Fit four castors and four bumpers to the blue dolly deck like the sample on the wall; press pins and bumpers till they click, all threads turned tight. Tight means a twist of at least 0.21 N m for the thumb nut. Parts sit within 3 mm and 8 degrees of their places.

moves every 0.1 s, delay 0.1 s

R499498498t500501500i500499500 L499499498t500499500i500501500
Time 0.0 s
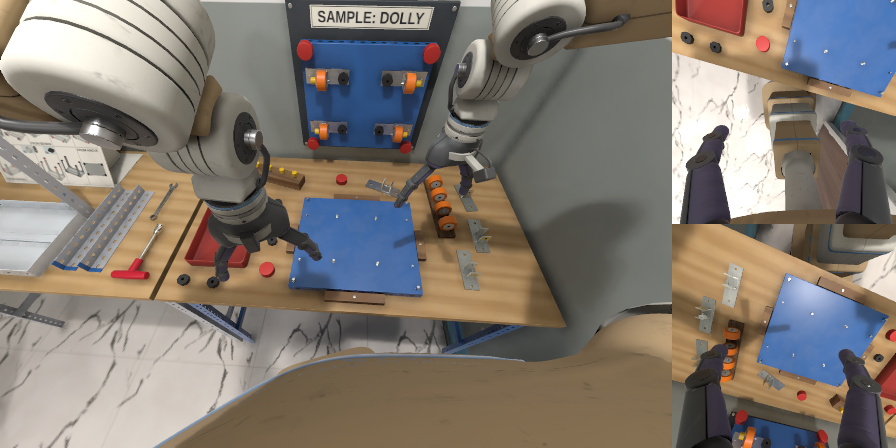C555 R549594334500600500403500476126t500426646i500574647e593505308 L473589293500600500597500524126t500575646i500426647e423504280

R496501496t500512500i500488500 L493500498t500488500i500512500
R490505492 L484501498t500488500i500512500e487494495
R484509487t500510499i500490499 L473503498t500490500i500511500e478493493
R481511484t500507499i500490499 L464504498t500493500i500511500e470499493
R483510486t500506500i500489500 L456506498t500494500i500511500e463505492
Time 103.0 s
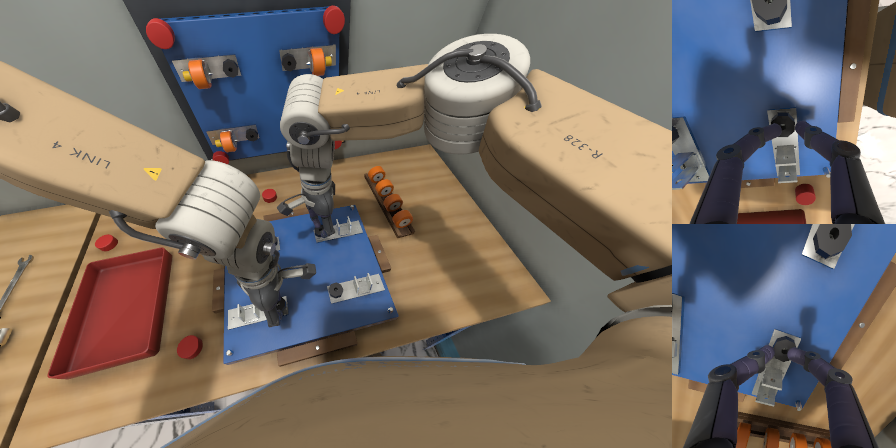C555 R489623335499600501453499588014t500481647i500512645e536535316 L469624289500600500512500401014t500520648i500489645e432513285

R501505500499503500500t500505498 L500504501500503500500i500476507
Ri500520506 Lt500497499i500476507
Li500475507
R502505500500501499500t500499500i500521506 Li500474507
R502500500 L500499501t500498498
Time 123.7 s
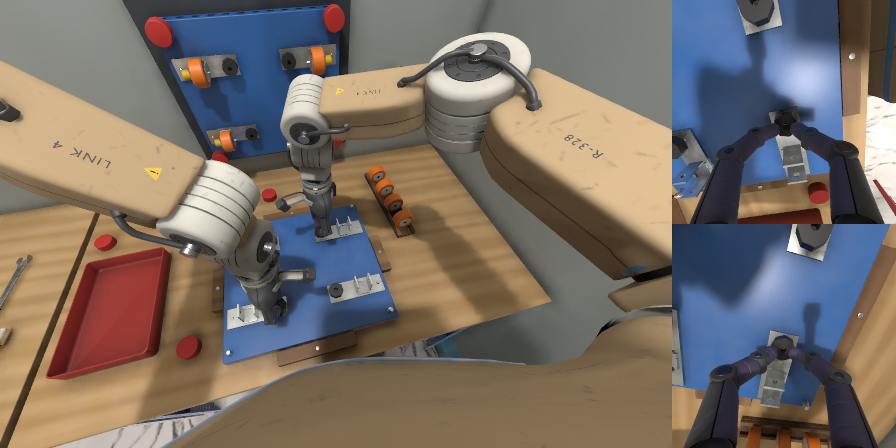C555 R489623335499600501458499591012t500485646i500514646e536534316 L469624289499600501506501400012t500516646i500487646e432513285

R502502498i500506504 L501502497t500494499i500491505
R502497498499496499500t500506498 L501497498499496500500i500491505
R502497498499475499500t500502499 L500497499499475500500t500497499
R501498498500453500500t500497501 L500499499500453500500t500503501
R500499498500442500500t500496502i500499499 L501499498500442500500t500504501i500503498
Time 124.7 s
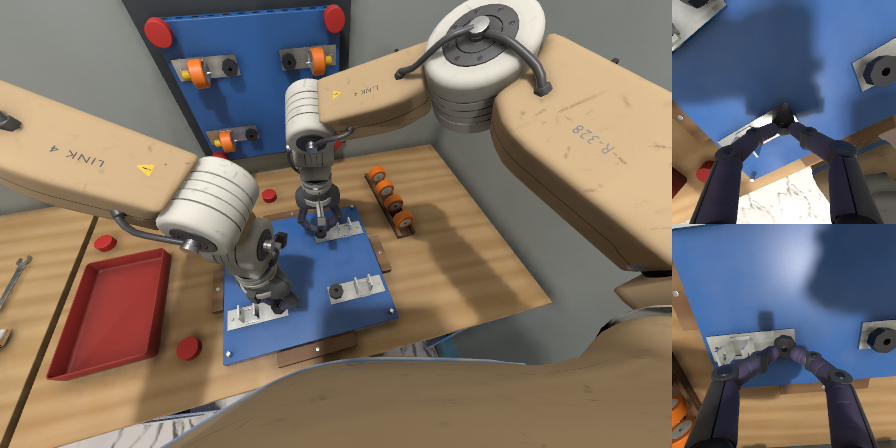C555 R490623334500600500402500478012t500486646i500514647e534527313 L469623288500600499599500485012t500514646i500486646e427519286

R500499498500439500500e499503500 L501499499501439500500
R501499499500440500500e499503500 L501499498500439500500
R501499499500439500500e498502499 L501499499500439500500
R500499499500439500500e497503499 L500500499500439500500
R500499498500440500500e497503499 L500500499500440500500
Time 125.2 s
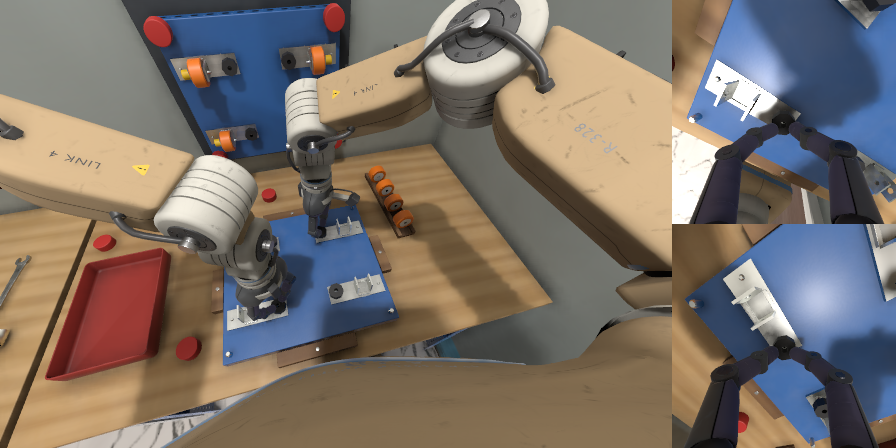C555 R490623334500600500477499403012t500486646i500514647e534526313 L469623288501600500556500583012t500514646i500486646e424523286

R501499499500439500500e496502498 L500499499500439500500
R501500498500439500500e499502500 L500499499500439501500
R501499499501439500500e497501498 L501499499500439500500
R501499499501439500500e498501499 L501500498500440500500e500501500
R500499499500440500500e500502501 L500499498500441500500
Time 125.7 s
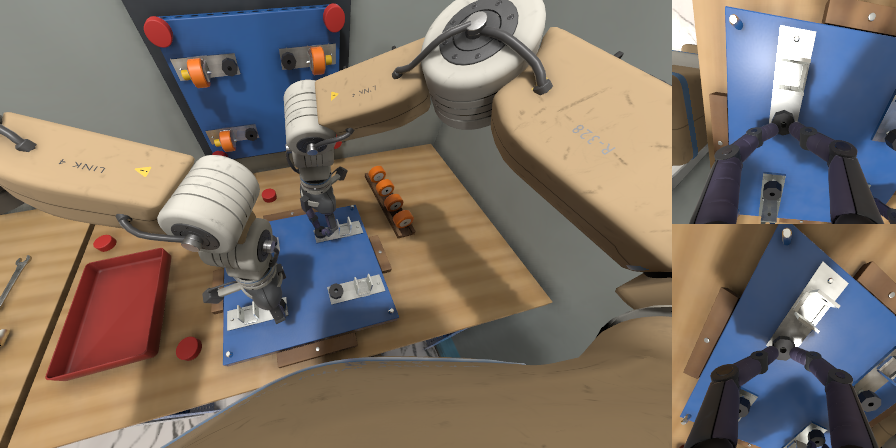C555 R490623334500600500578500438012t500486646i500514647e533526313 L469623288501600500449500586012t500514646i500486646e422529287

R501499498500439500500e499503500 L500499499500439500500e500500500
R501499499500440500500e499503500 L500499499500439500500e500499500
R501499499500439500500e498502499 L500499499500438500500
R501499498500440500500e499502500 L500499499500440500500e501499499
R500499498500440500500 L500499499500440500500
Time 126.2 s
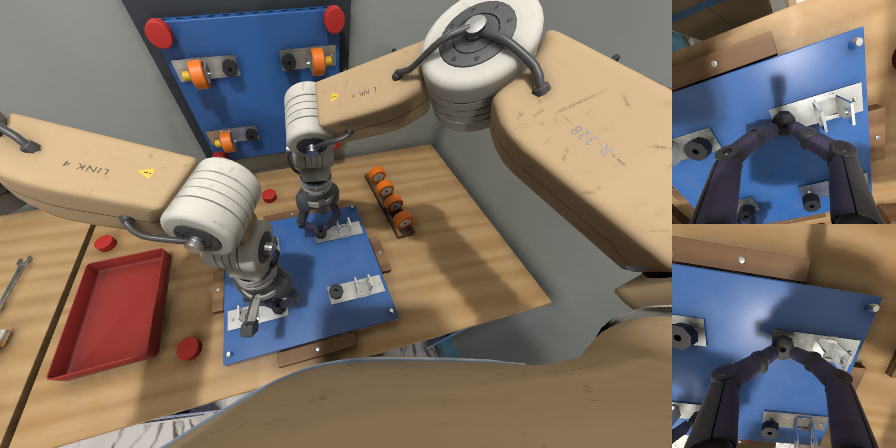C555 R490624334500600500590500543012t500486646i500514647e533526313 L469624288500600500400500492012t500514646i500486646e423529287

R500499499500439500500 L501499499500439500500e497504501
R500498499500440500500 L501499499500440500500
R501499499500443500500e496492496 L500499499500443500500
R501499499500464500500 L500500499500464500500
R500498499500487500500 L500499499500487500500
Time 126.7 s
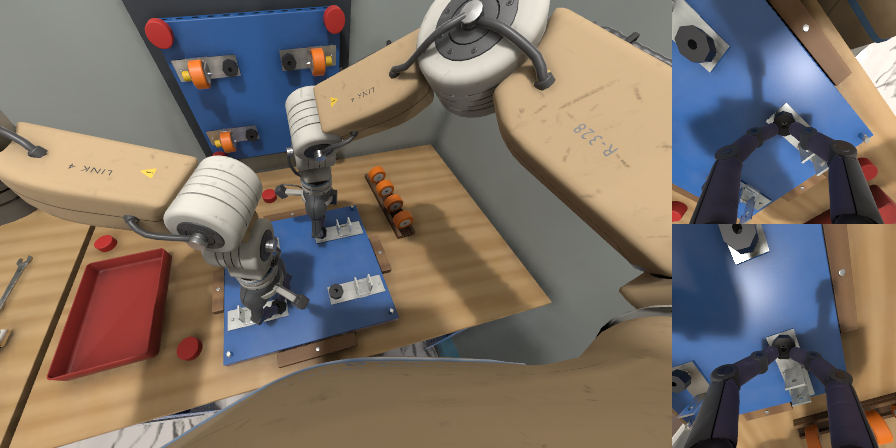C555 R490624334500600500506500600012t500485646i500514647e532522311 L469624288500600500458499409012t500514646i500486646e422532287

R501498499
hold
R501500499 L501500499
R501504499 L501504499
R500507499500505500500 L500507499501505500500
R500507498500525500500 L500508499501525500500
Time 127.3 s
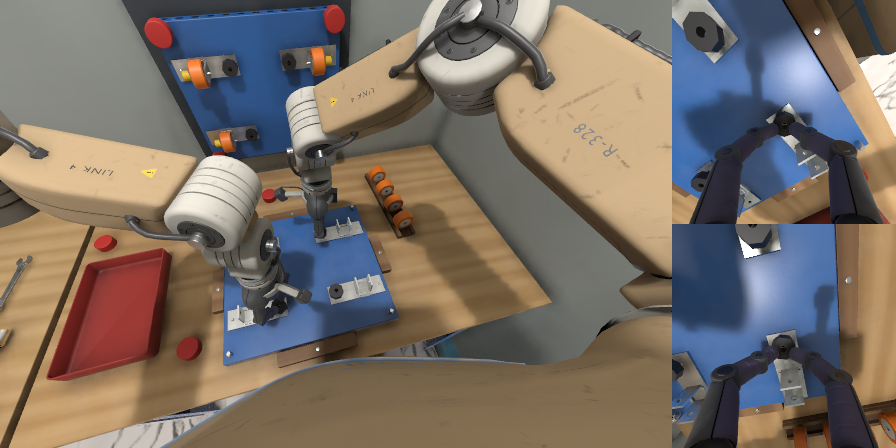C555 R490624334500600500501500600012t500485646i500514646e531522311 L469624288500600499463499407012t500514646i500486646e422533287

R500507498499547500500 L500508499500548500500t500501501i500500501e504496500
R500507498499559501500i500501502 L500507499499559500500e505492500
R500507498500562501500 L500507499500561500500
R500507498500561500500t500501500 L500507499500561500500t500501502i500500502
R500507499499561500500i500502503 L500507499500562500500
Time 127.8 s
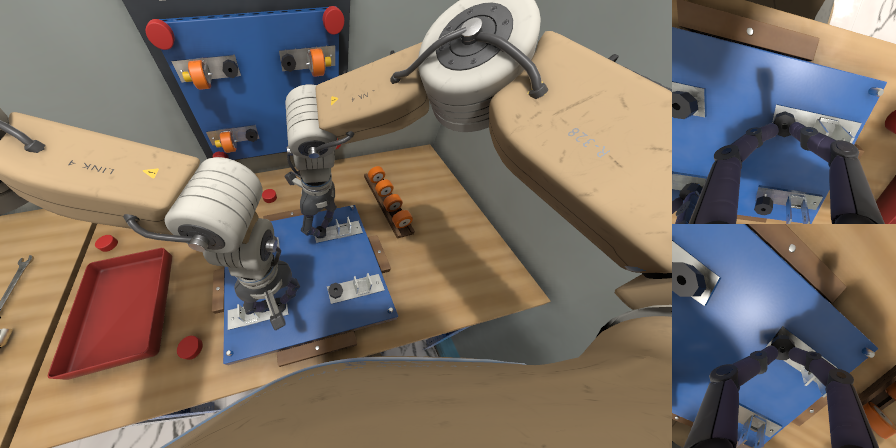C555 R489624335500600501573499569012t500485646i500513645e533527314 L469624289500600500408500461012t500514645i500486646e423529288

R500507499499561500500 L499508499500561500500e504495500
R500507499500561500500 L499508499500561500500e504494500
R500507499500562500500 L499508500500562500500e506493499
R500507499500561501500i500503503e503513502 L500508500499561500500
R500507499501562500500e500507500 L500508500499561500500i500500502
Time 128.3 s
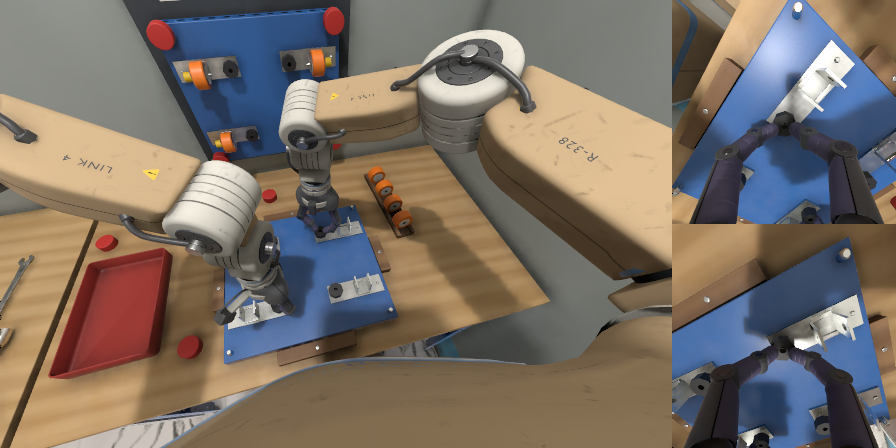C555 R489624335501600500594499465011t500485646i500513645e534534315 L469624289500600501425499567011t500514646i500486646e425523287

R501507500500562500500t500501500i500503504e500505500 L500508500500562500500
R501507500500561500500i500503504e500505500 L500508499500562499500t500502502
R501507500501562500500e500504500 L501508500500562500500
R501507500501562500500i500504504e501506501 L501508499500562500500
R502507500501562500500e502506501 L501508499500562500500t500503502e504505502
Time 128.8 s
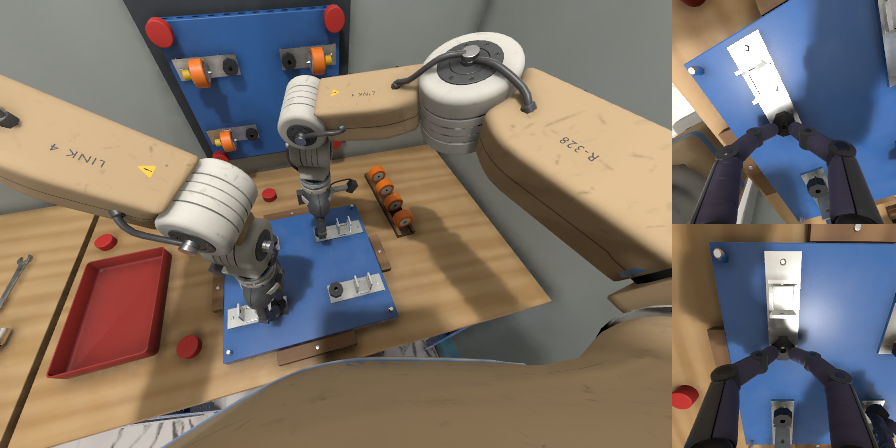C555 R489624335501600499520499402011t500485646i500513646e534534315 L469624289500600500516500599011t500513646i500486647e429516286

R502507500501561500500i500505504e501504500 L501509499500561500500e502507502
R502508500501562500500e500504500 L501509499500562500500t500504501e501508502
R503508500500561499500e500506500 L500509499500561500500e503507502
R503508500500561499500i500506504e500506500 L501509499500561500500e503506502
R503508499500562499500e500505500 L501508499500562500500e502507502
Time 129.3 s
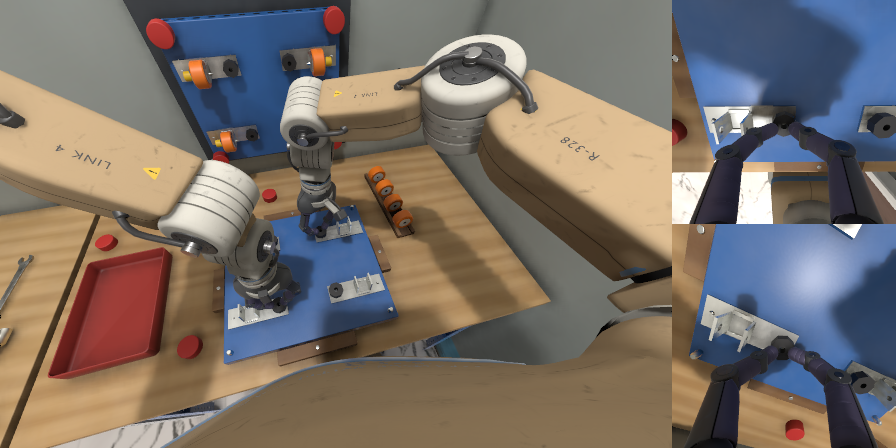C555 R489624335499600499414499449011t500485646i500512646e535535316 L469624289500600500599500517011t500514646i500486646e430516286

R503508499500562499500t500502499i500507504e500505500 L501508499500562500500t500504502e501508503
R503508499500563499500e499506500 L501508499500562500500e500510503
R503508498500562499500i500508504e499505499 L501508499500562500500
R503507498500561499500e499506499 L501508499499561500500
R503507498499558499500e498510499 L501508498499558500500
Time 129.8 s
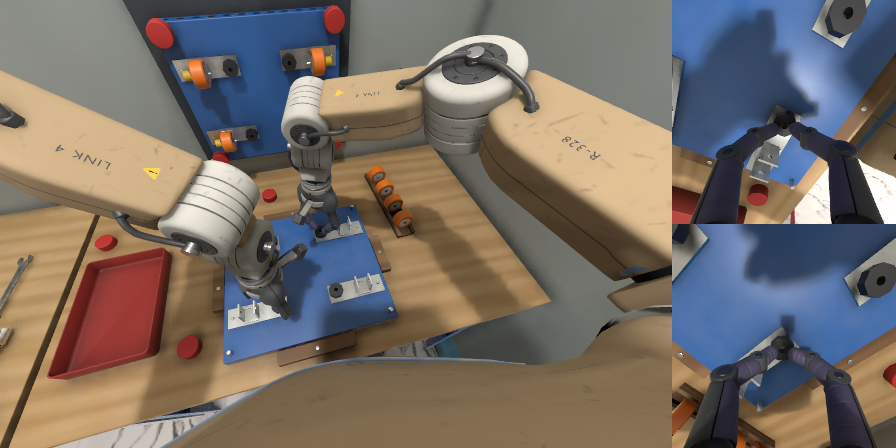C555 R489624335499600501417499555011t500485646i500512646e536535316 L469624289500600500558500419011t500514646i500487646e430516286

R503507497499538499500i500509505 L501508498500538500500
Rt500503500 L501508498500515500500
R502507497499503499500i500510505 Li500498502
Rt500503499
hold
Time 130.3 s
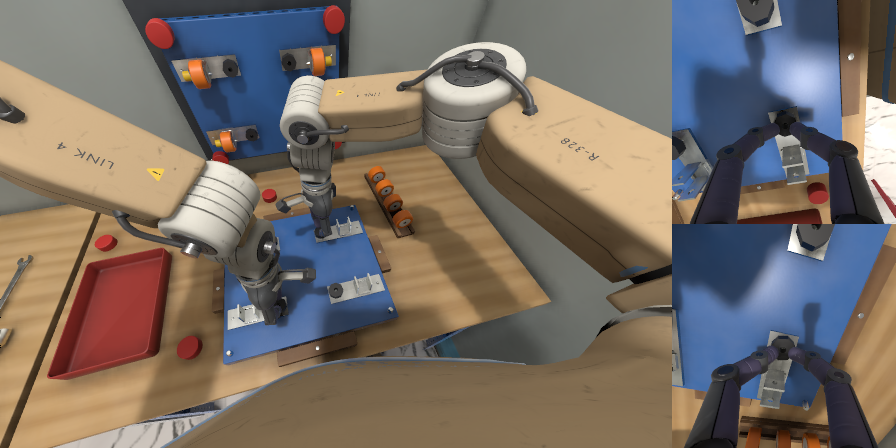C555 R489624335499600501458499591011t500486647i500513646e536536316 L469624289500600500507500400011t500515646i500487646e432513285

R502507498
R502502498i500510504 L501503498i500497502
R502498498499496500500i500511504e500494500 L501499498500497500500
R502498498499475500500e499488499 L501498498500476500500t500503501
R501499498500453499500t500499500i500508502 L500498498500453500500t500501500
R500498497500442499500t500498501i500495498 L499499497500441500500t500498499i500497500
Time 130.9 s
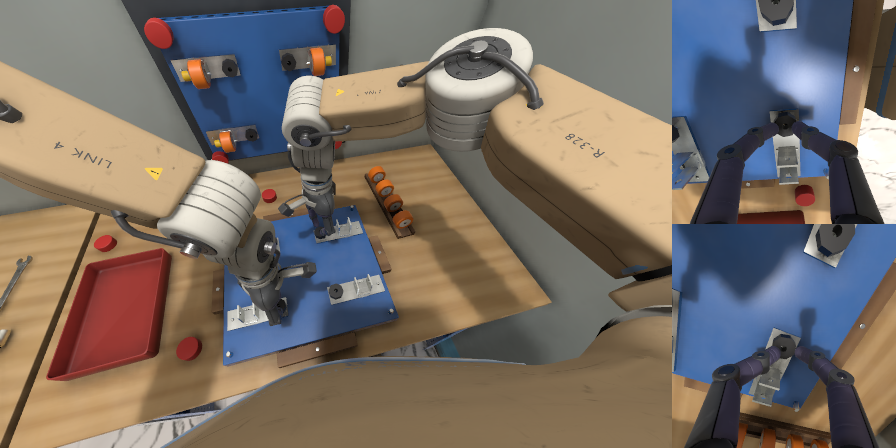C555 R490624334500600500437500578017t500488645i500522650e536533315 L469624288500600499530499405015t500518647i500486648e432513284

R500497498500440500500i500492497 L500499498501440500500t500497499i500498500
R501499499500440500500i500493497 L500499498500440500500i500501499
R501499499500440500500t500499500 L500500499500439500500
R501499499500440500500 L500500499500440501500i500502499
R501499498499440500500e497498498 L500499499500440501500e496509502
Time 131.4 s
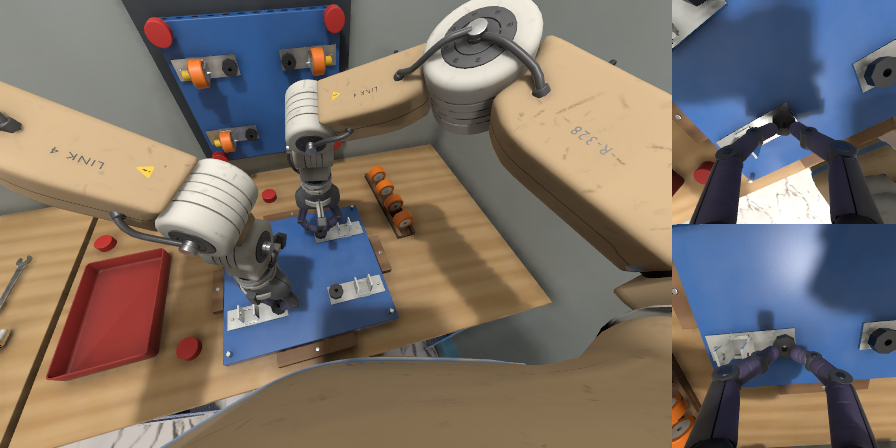C555 R490624334500600500402500478012t500486646i500515647e534528313 L469624288500600500599499485013t500515646i500485647e427519285

R501499498500439500500e498502499 L500499499500439500500
R501500499500439500500e499503500 L501500499500438500500
R500499499500439500500e496503498 L501500499500439500500
R500499499500439500500e497503499 L500499499500439501500
R501499499500440500500e499502500 L500499499500440501500
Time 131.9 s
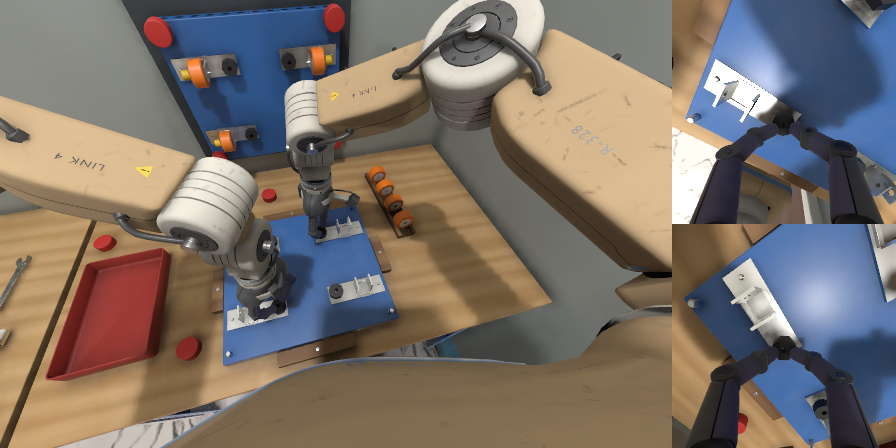C555 R490624334500600499478499402013t500485646i500515647e534527313 L469624288501600500556500583012t500515646i500486647e424525286

R501500498500439500500e500503501 L500500498500439500500
R501499498500440500500e499501500 L500499498500440500500
R500499499500439500500e497502499 L501499499500439500500
R500499499500440500500e498502499 L501500499500440500500e500504501
R501499499500439500500e499501500 L500499499500439501500e502499500
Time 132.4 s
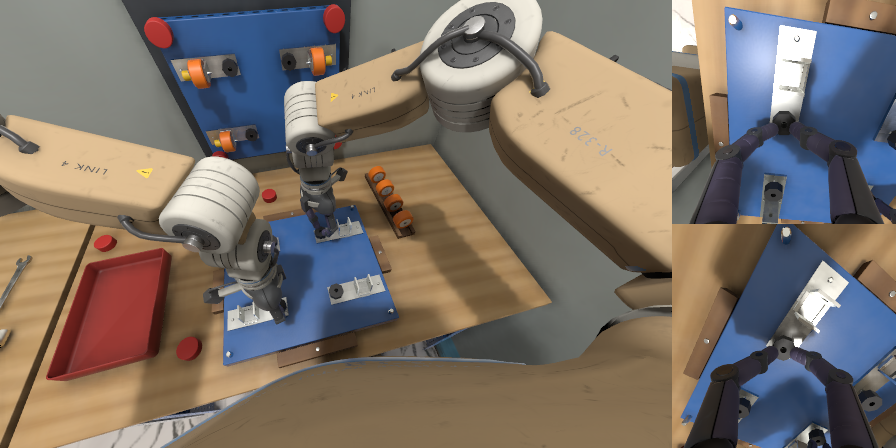C555 R490624334500600499578499438013t500485646i500515647e533527313 L469624288501600500449500586012t500515646i500486647e422530287

R501499498501440500500e500500500 L500499499500440501500
R501499498500439500500e499501500 L500499499500439500500e501499499
R500499499500439500500e499501500 L500499499500439500500
R500499499500440500500e499502500 L500499499500440500500e500500500
R501499499500440500500e500502500 L501499499500440500500e502498500
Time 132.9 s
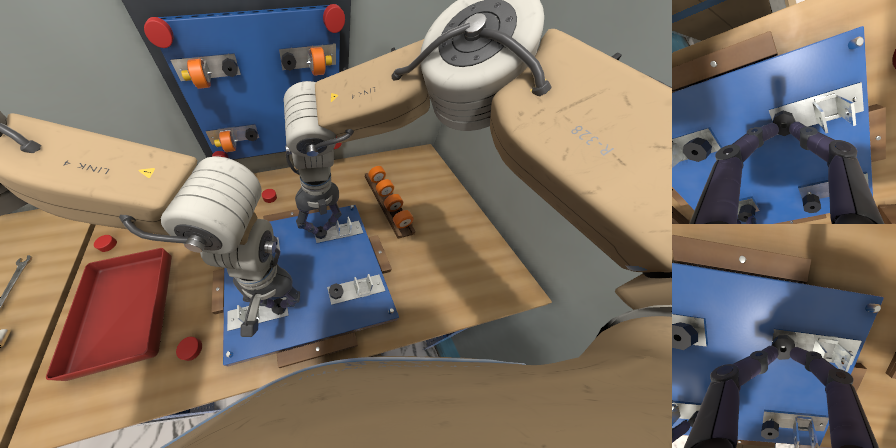C555 R490624334500600500590500544013t500485646i500515647e533526313 L469624288500600500400500491012t500515646i500486647e423529287

R501499499500440500500 L501499499500440500500
R501499499500439500500 L500499499500439500500
R500499498500444500500 L500499499501444500500e496508501
R500499498500465500500 L500499499500465500500
R501499499500486500500 L501499499500486500500
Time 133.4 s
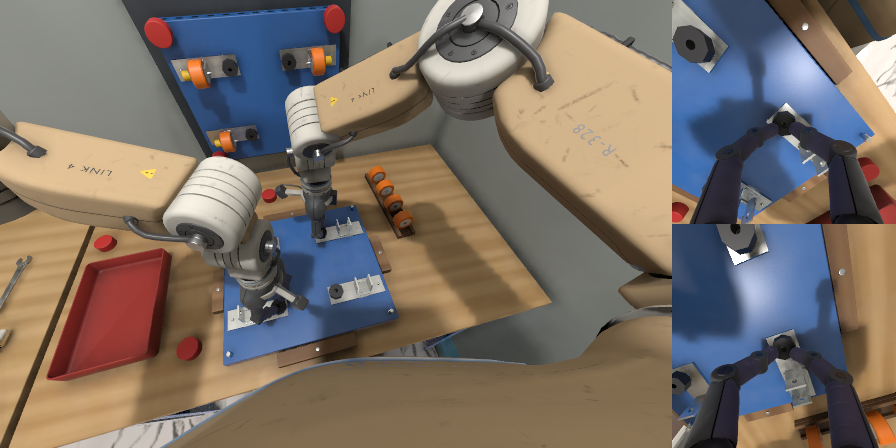C555 R490624334500600501506499600012t500485646i500514647e532523311 L469624288500600500458500409012t500515646i500486647e422532287

R501499499
hold
L500500499
R501503499 L500504499
R501508499500504500500 L500508498500503500500
R501508498500524500500 L499508498500521500500
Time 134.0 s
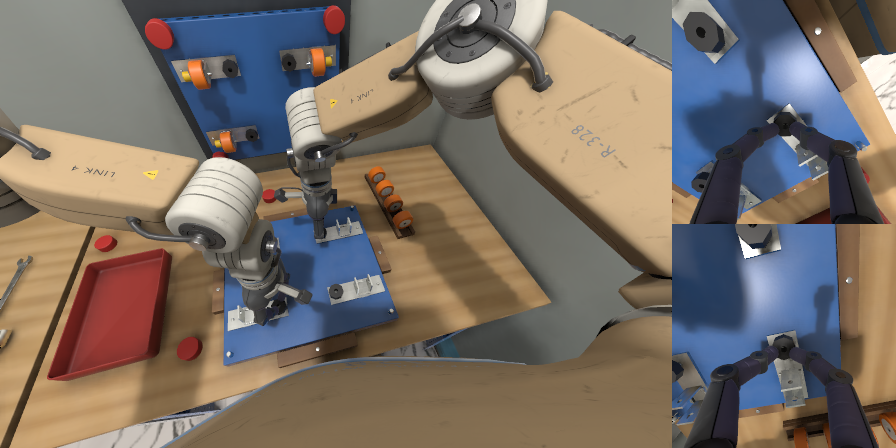C555 R490625334500600501501499600012t500485646i500514646e532523311 L469625288500600500463500407012t500515647i500487646e422533287

R500507498499546500500 L499507498500539500500
R500507498499557500500t500501500 L499507498499549501500i500499502e506495500
R500507498500559500500i500501502 L499507498499551501500t500499500
R500507498500560500500 L499507498500551501500
R500507499500560500500t500502500i500501503 L499507499500551500500i500498503
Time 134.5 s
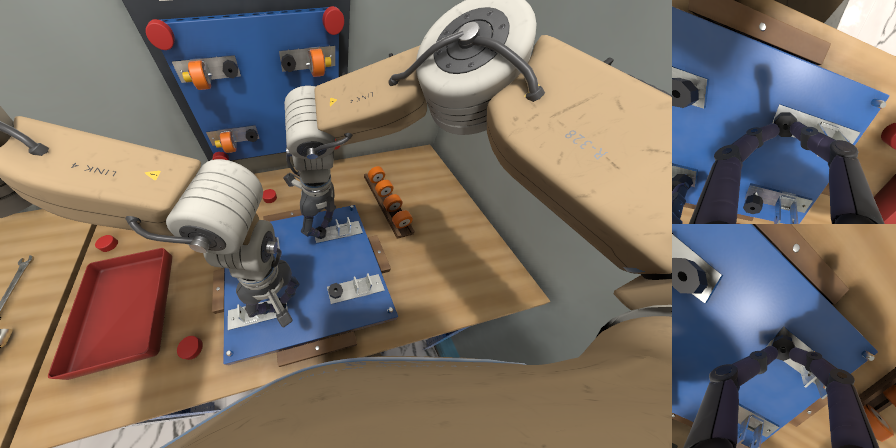C555 R489625335500600501570499572012t500485646i500514645e532528314 L469625289500600500414500449012t500515646i500487645e423530288

R500507499500560500500 L499507499499551500500
R500507499500561501500 L498507499500552501500e505495500
R501507499500560501500i500501503 L498507500500551501500t500498500e506495500
R501507500500560500500e501513501 L499507500500548501500i500497504e505496501
R501507500500560500500e500508500 L499507500500531500500e504499500
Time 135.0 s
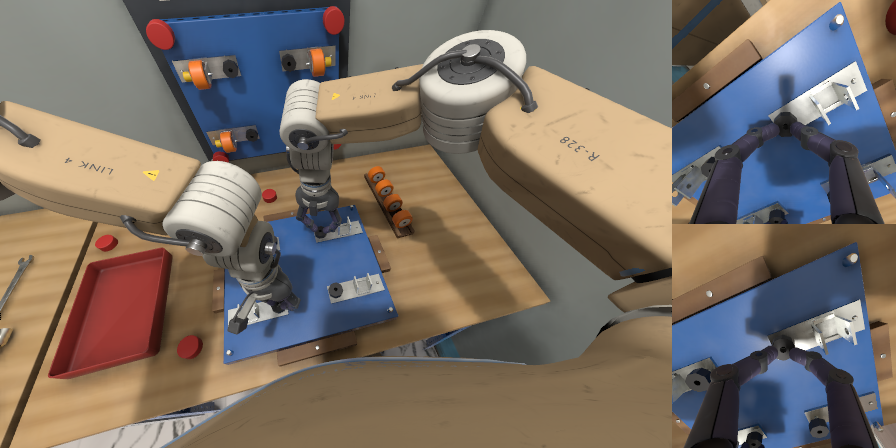C555 R489625335500600500596500471012t500485646i500514645e534535315 L469625289500600500407500538012t500515646i500487645e424525288

R501508500500559500500i500502504e500506500 Li500496504
R501508500500560500500e500504499 Lt500497499
R501508500501559500500t500503500e499505501
R501508500501559500500t500503499e501506501 Li500495504
R502508500501557500500i500503504e502505501
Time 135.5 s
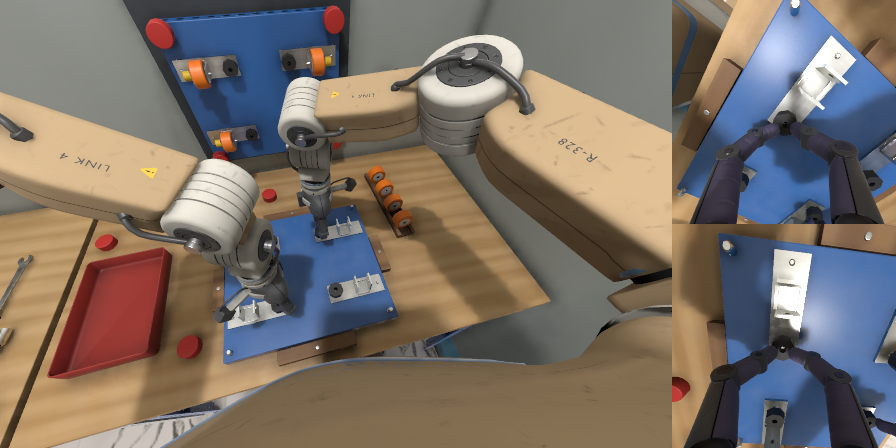C555 R489624335500600499530499405012t500484647i500513646e534535315 L469624289501600500421501561011t500516646i500487646e425523288

R502508500500536500500e501505501 Lt500496499i500494504
R502508500501514500500t500504498i500504503
R502508500501503499500
Ri500505503
R501508500 Li500493505
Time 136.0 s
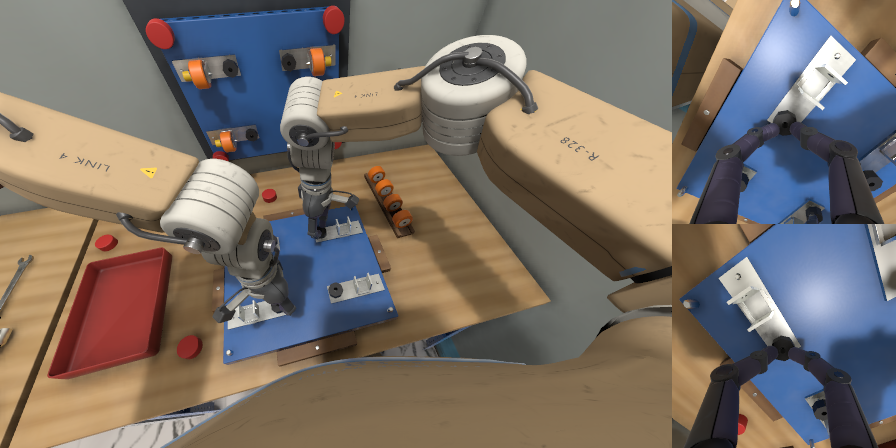C555 R489624335500600499467499406011t500485646i500513646e534535315 L469625289501600500421501561011t500515646i500487646e425523287

Rt500504499
Ri500505504
R501507499t500497499i500512504 L499507499t500502498i500486504
R501501499t500486499i500523503 L498501499t500513498i500474503
R501494500501497500500t500484499i500527502 L499494499t500516499i500470503
R501491498501479500500t500489500i500528501 L501492497500495501500t500511501i500471502
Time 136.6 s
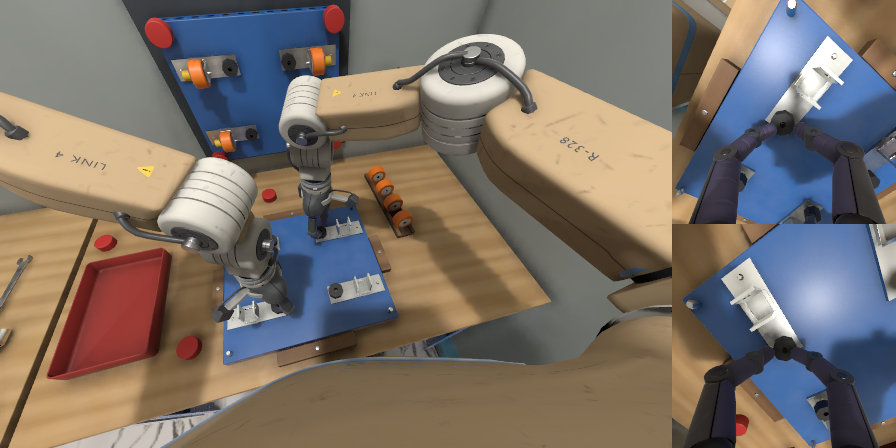C555 R489624335500600499467499405028t500477645i500521648e535535314 L469624289501600500421501561029t500523645i500477648e425523286

R501491497501460500500i500507499e498484498 L501492496501490501500i500495499
R501494497500450500500t500500501i500494499 L500494497501488501500t500500501i500508498
R501497498500448500500i500490499 L500497499500487500500i500511498
R501499499500449500500 L500498500500487500500
R500499499500449500500 L500498499500488500500i500504499
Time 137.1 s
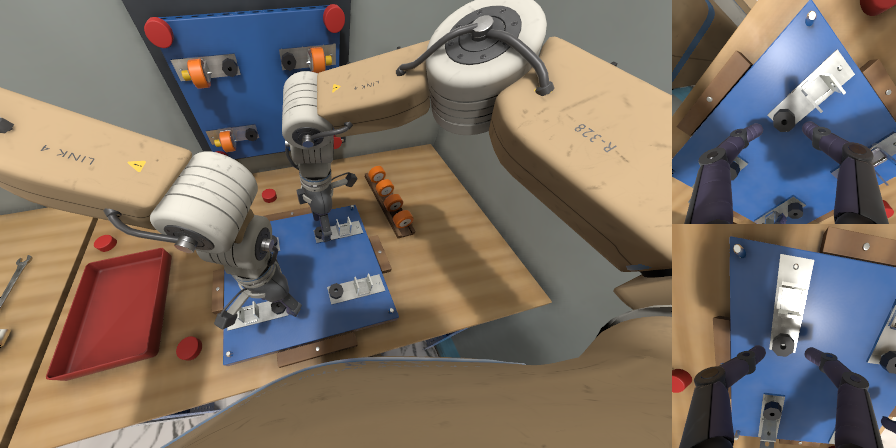C555 R490621334500600500535500406046t500470646i500532647e535528314 L469621288500600500412500547046t500530646i500467647e425522286

R500498499500447500500 L500499499500493500500
R501498498500451500500e497498498
R501498499500470500500
R501499499500489500500 L501499499500500500500
hold
